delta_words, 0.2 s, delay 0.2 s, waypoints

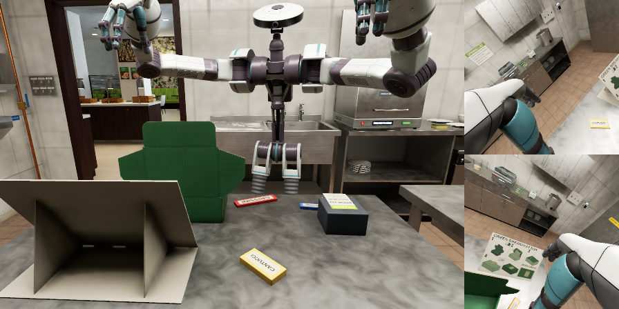R -304 -112 833, 0 100 0, -35 0 -94, 119, tips 21 -14 152, 30 130 154, 6 130 155. L 274 -97 574, 0 100 0, 35 0 94, 119, tips 22 14 152, 30 -130 154, 6 -130 154. Base. Camera 453, 0 27 96, 100 1 0

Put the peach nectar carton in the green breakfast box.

R left 1 tipaway 0 L left 1 up 2 away 1 tipaway 0 B514436541
